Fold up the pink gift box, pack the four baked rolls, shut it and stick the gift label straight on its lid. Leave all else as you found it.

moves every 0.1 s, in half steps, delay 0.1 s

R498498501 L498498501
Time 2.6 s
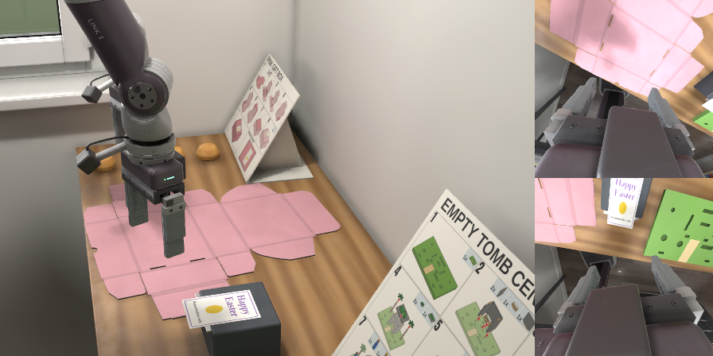C528 R458647482499600500560501420094e419531482 L436657575499600500560500420094e386552568

R491500510500492500500 L499498504499510498500
R480502523500482500492 L500498506495524494500
R462506549500462500500 L502496513490546491500
R446510576501444498494 L506492521488570486500
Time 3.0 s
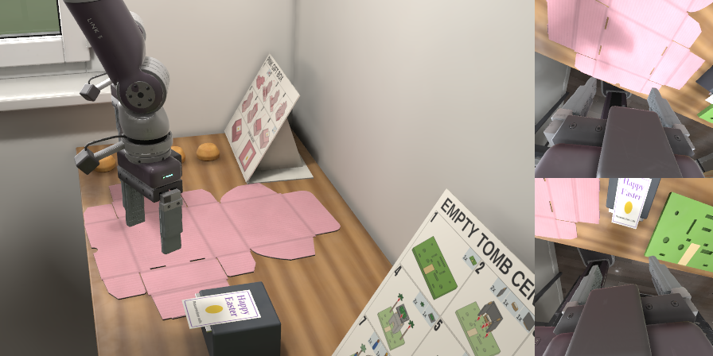C528 R455648485499600500567501425086e419531484 L436657576501600497550497413094e386551569

R435512591501430498500 L510492524487584480500
R431512598502424501494 L511492526487590473500
R429514598502424501500 L512492524490590470500
R429514598502424501494 L512492524493590467500
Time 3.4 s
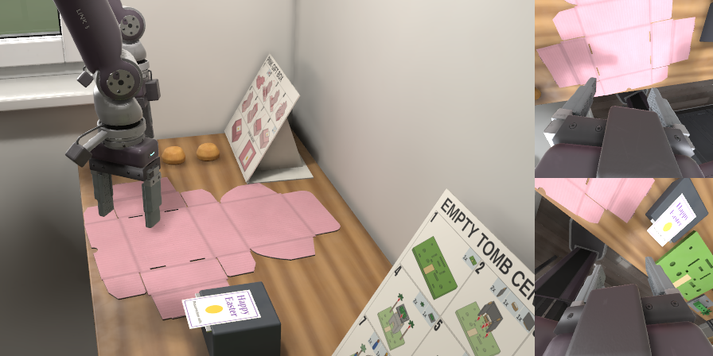C528 R445650501500600499592500460074e414530493 L439656580510598486499486401094e384551575

R431514598502422501500 L512492524496588463500
R428514600502422501494 L510492524499586462500
R428514600504424501500 L508492521500572465500
R430512596504426501500 L506494514502554473500
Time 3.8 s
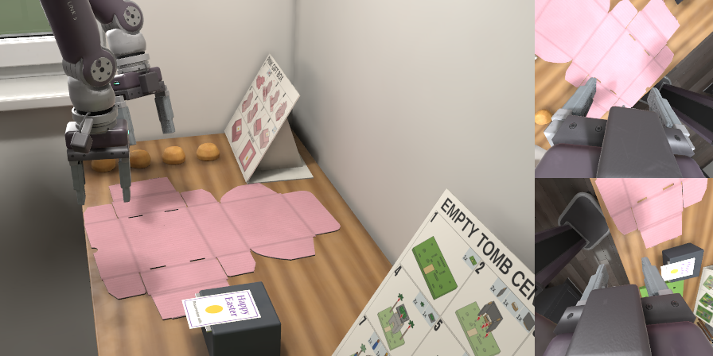C528 R429654524501600498598499521062e409532505 L442655585522593470432492427094e382553582

R440510580503438503500 L502496507501530484500
R458508558501454502500 L499498502500512492500
R476504532502474501500
R490500514504488501497 L499498498
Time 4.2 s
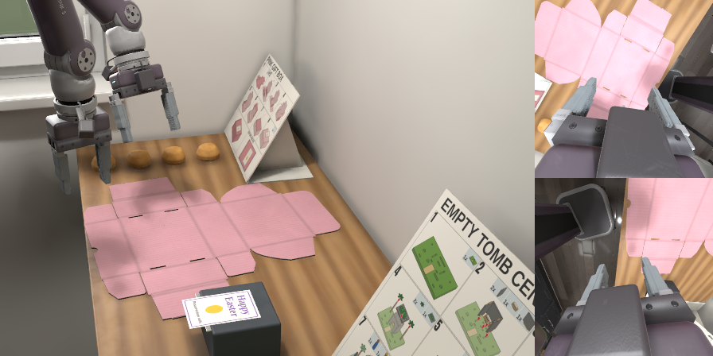C528 R419656539501600499582500557062e404534516 L443654587525590466419500441094e381555585

R497498503504498501497
hold
hold
hold
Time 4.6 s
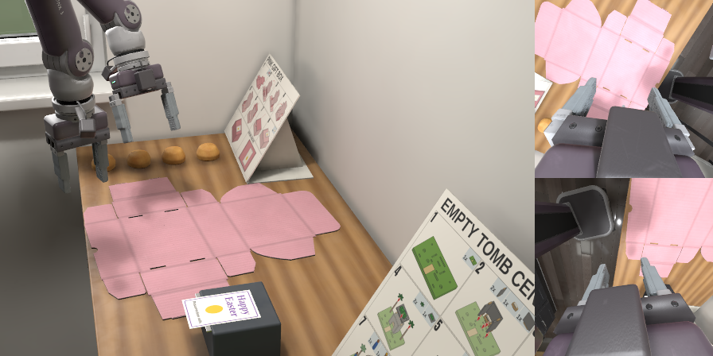C528 R419656540500600500581500559059e403535517 L443654587525590466419500441094e381555585

hold
hold
L499498498
R497498497 L497496497
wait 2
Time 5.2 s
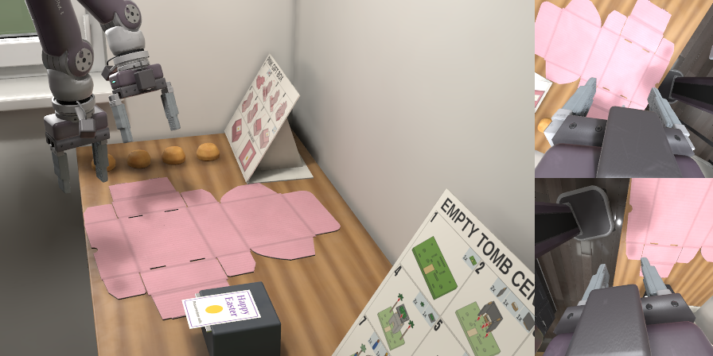C528 R418656540500600500581500559059e403534516 L442654587525590466419500441094e381555585

R498498499
hold
B501503494
B505511480
B511520462
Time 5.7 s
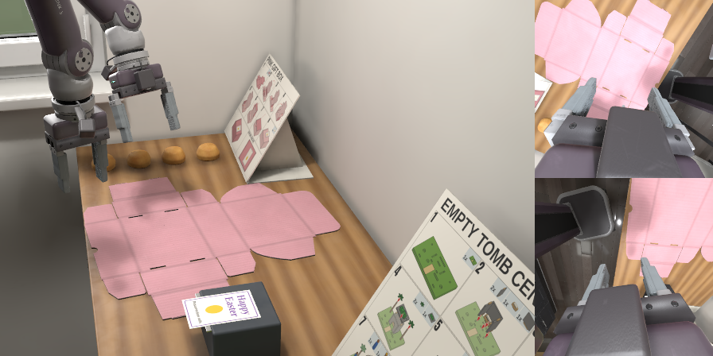C528 R418656539500600500581500559059e403534516 L443654587525590466419500441094e381555585

B516528447
B518533439
B518534437
B517530443
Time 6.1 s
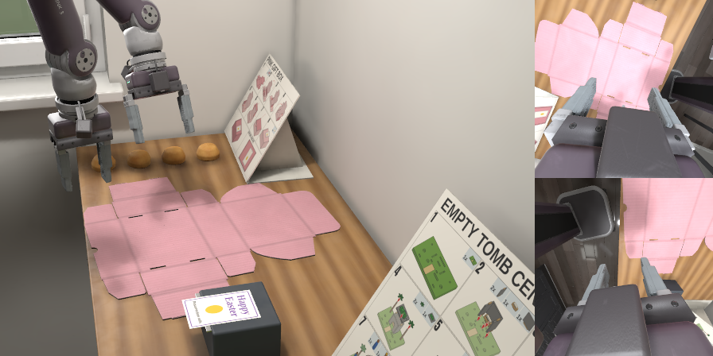C528 R420656541500600500588500547059e402534520 L451654584520590463412500453094e390555591

B513523456
B507514474
hold
hold
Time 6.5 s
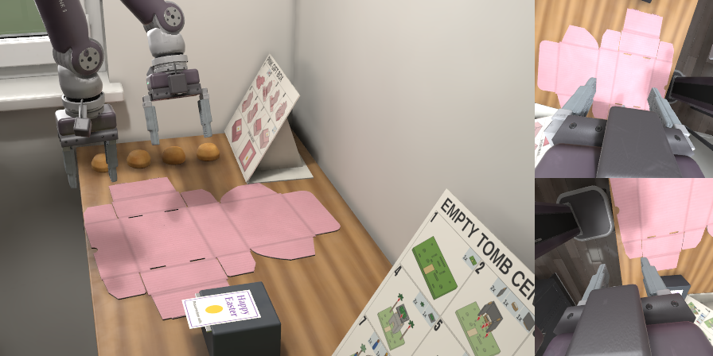C528 R422656542500600500593500536059e401534523 L458654582515590460407500464094e398555595

hold
hold
hold
R499506504501500498503 L501514502
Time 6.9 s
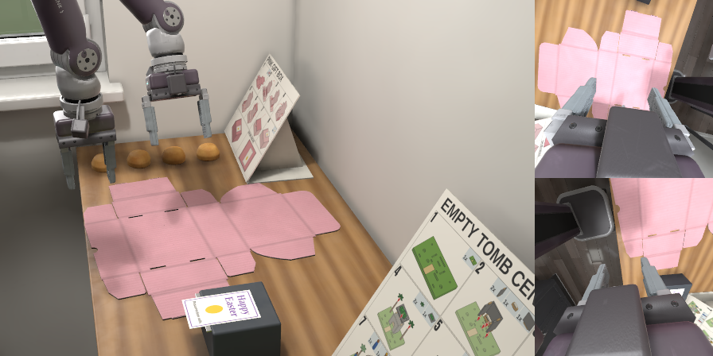C528 R422656541500600500594499535059e401534523 L458654580515591460406500465094e398555595

R494516505503498497508 L502530501
R489530507506496493500 L504554501
R489542509509496492505 L508576502
R488548511509496490500 L510592503
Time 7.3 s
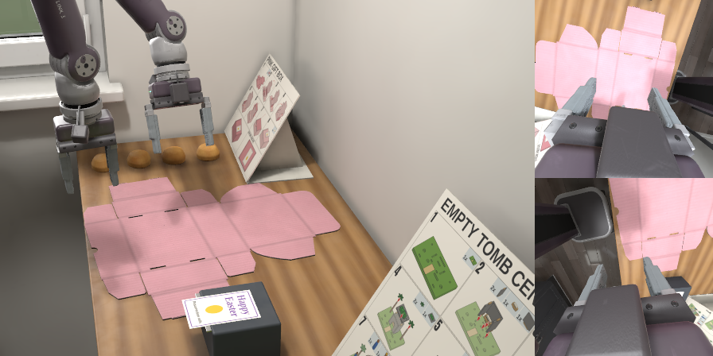C528 R421660542503600502593497536067e402536525 L459660581515590460406500465094e401559596

R490550514512496489505 L511598505
R487550515512494489500e509544526 L511598505e519548506
R488550513511494491505 L511598505
R488550511511496491500 L511600503
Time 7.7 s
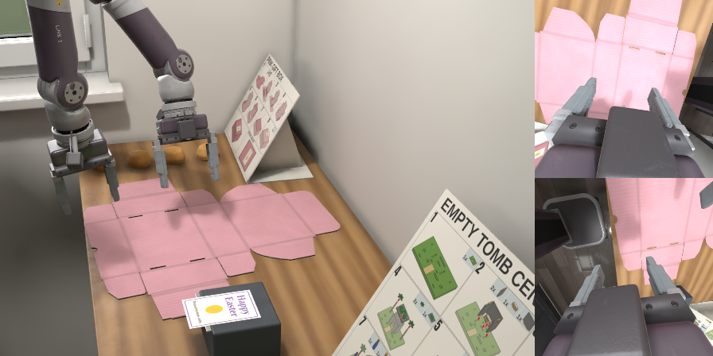C528 R419670545509599509591488539077e405544531 L461680582515591460406500465094e408574598

R488550513514496494505 L511596503
R488550513516494496500 L506574502
R488550513517494499505 L500548500
R488550511518494501500 L498526499
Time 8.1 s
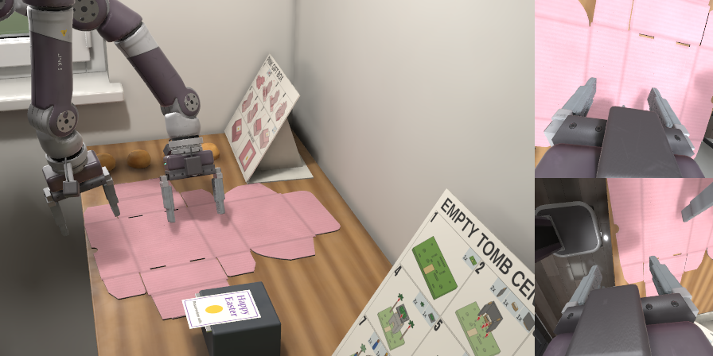C528 R417681548513597519589480541087e409555537 L463699582514590460406499465094e413592599

R487546509518494503500 L498518499
R489536507514496502500 L500512500
R494522507508498500500 L499508498
R497510503e508512502 L491508495e491510495
